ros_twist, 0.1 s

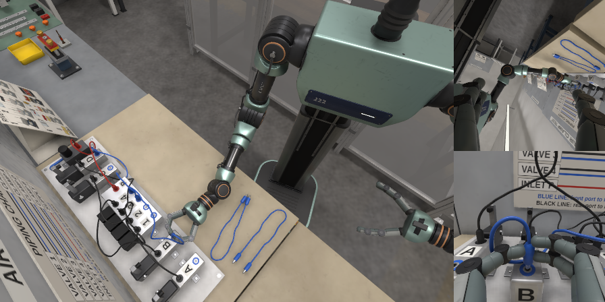R 599 -367 912, 94 -34 -2, -34 -94 10, 6, tips 0 -13 129, 12 10 130, -12 11 131. L 301 188 1057, -23 -91 -35, 93 -10 -36, 126, tips 0 75 145, 12 -74 147, -12 -74 147. Base. Camera 693 -143 1780, -48 -18 -86, -39 92 2

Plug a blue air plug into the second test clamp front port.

right_twist: {linear: {x: 0.000, y: 0.001, z: -0.024}, angular: {x: 0.00, y: 0.00, z: 0.00}}
right_gripper: {position: 0.000}
right_thumb: {thumb_x: 0.000, thumb_y: 0.000, thumb_z: 0.000}
right_index: {index_x: 0.000, index_y: 0.000, index_z: 0.000}
right_middle: {middle_x: 0.000, middle_y: 0.000, middle_z: 0.000}
left_twist: {linear: {x: 0.000, y: 0.000, z: 0.000}, angular: {x: 0.00, y: 0.00, z: 0.00}}
left_gripper: {position: 0.126}
left_thumb: {thumb_x: 0.000, thumb_y: 0.000, thumb_z: 0.000}
left_index: {index_x: 0.000, index_y: 0.000, index_z: 0.000}
left_middle: {middle_x: 0.000, middle_y: 0.000, middle_z: 0.000}
cmd_vel: {linear: {x: 0.000, y: 0.000}, angular: {z: 0.00}}
